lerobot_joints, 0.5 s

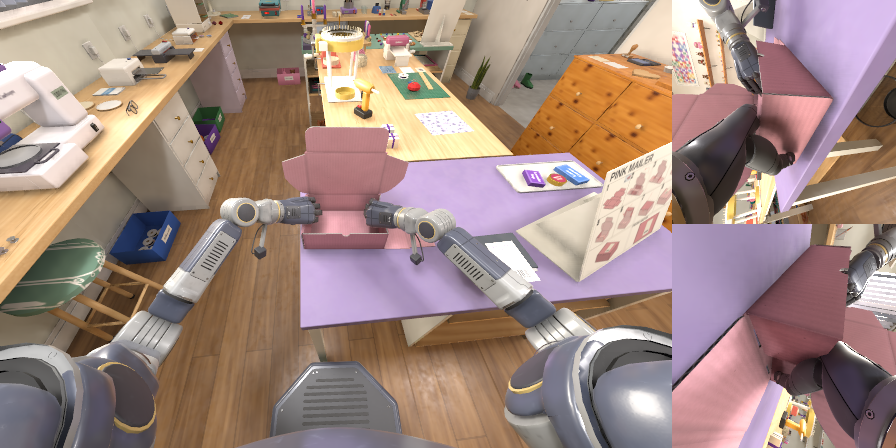R joints 60 48 -89 93 59 -34 -82, 586 -145 825, 80 -8 -59, 5 100 -6, 0, tips 16 37 124, 21 53 125, 4 50 125, -12 49 121, -27 49 109. L joints 44 41 -67 88 68 -53 -86, 571 73 834, 65 -12 -75, 8 99 -9, 15, tips 14 -30 125, 21 -60 125, 4 -60 125, -12 -60 122, -28 -61 109. Torso joints 520. Base. Head -2 51. Camera 108 -2 1375, 62 -2 -78, -3 -100 0
{"right_j1.pos": 59.5, "right_j2.pos": 48.0, "right_j3.pos": -88.9, "right_j4.pos": 92.8, "right_j5.pos": 58.7, "right_j6.pos": -34.0, "right_j7.pos": -81.6, "right_grip.pos": 0, "right_thumb_x.pos": 15.6, "right_thumb_y.pos": 37.3, "right_thumb_z.pos": 123.9, "right_index_x.pos": 21.2, "right_index_y.pos": 52.5, "right_index_z.pos": 125.0, "right_middle_x.pos": 3.8, "right_middle_y.pos": 49.7, "right_middle_z.pos": 124.9, "right_ring_x.pos": -12.2, "right_ring_y.pos": 49.0, "right_ring_z.pos": 121.3, "right_little_x.pos": -27.5, "right_little_y.pos": 49.4, "right_little_z.pos": 109.0, "left_j1.pos": 43.6, "left_j2.pos": 40.5, "left_j3.pos": -67.1, "left_j4.pos": 88.0, "left_j5.pos": 67.5, "left_j6.pos": -53.2, "left_j7.pos": -86.4, "left_grip.pos": 16, "left_thumb_x.pos": 13.6, "left_thumb_y.pos": -29.8, "left_thumb_z.pos": 124.8, "left_index_x.pos": 21.1, "left_index_y.pos": -59.8, "left_index_z.pos": 125.4, "left_middle_x.pos": 3.9, "left_middle_y.pos": -59.9, "left_middle_z.pos": 124.8, "left_ring_x.pos": -12.4, "left_ring_y.pos": -59.9, "left_ring_z.pos": 121.7, "left_little_x.pos": -27.8, "left_little_y.pos": -60.9, "left_little_z.pos": 109.5, "t1.pos": 519.9, "forward.pos": 0.0, "left.pos": 0.0, "turn_left.pos": 0.0, "pan.pos": -1.6, "tilt.pos": 51.3}

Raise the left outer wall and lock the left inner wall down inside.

{"right_j1.pos": 59.9, "right_j2.pos": 47.5, "right_j3.pos": -89.8, "right_j4.pos": 92.1, "right_j5.pos": 59.8, "right_j6.pos": -32.3, "right_j7.pos": -83.9, "right_grip.pos": 0, "right_thumb_x.pos": 16.9, "right_thumb_y.pos": 47.4, "right_thumb_z.pos": 120.8, "right_index_x.pos": 20.4, "right_index_y.pos": 46.9, "right_index_z.pos": 122.9, "right_middle_x.pos": 4.1, "right_middle_y.pos": 47.5, "right_middle_z.pos": 123.9, "right_ring_x.pos": -12.0, "right_ring_y.pos": 48.5, "right_ring_z.pos": 120.9, "right_little_x.pos": -27.1, "right_little_y.pos": 49.4, "right_little_z.pos": 108.7, "left_j1.pos": 43.2, "left_j2.pos": 40.5, "left_j3.pos": -67.2, "left_j4.pos": 87.9, "left_j5.pos": 67.2, "left_j6.pos": -53.0, "left_j7.pos": -86.2, "left_grip.pos": 34, "left_thumb_x.pos": 14.9, "left_thumb_y.pos": -23.1, "left_thumb_z.pos": 124.1, "left_index_x.pos": 20.6, "left_index_y.pos": -74.8, "left_index_z.pos": 124.2, "left_middle_x.pos": 3.9, "left_middle_y.pos": -69.4, "left_middle_z.pos": 124.9, "left_ring_x.pos": -12.4, "left_ring_y.pos": -69.9, "left_ring_z.pos": 121.7, "left_little_x.pos": -27.9, "left_little_y.pos": -72.2, "left_little_z.pos": 109.5, "t1.pos": 519.6, "forward.pos": 0.1, "left.pos": 0.0, "turn_left.pos": 0.0, "pan.pos": -1.6, "tilt.pos": 51.3}
